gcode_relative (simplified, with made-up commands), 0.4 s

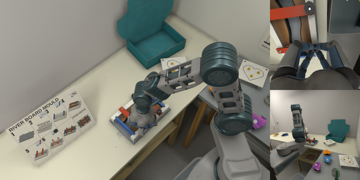R 449 116 68, 0 0 -100, -68 74 0, 17, tips 0 -18 156, 19 0 156, 0 18 157, -18 0 157. Base. Camera 111 435 1049, 43 -35 -83, -65 -76 -1

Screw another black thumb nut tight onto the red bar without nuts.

G91 G1 X0.2 Y-0.2 Z-0.3 A-0.2 B-0.1 C-45.2 S2.3
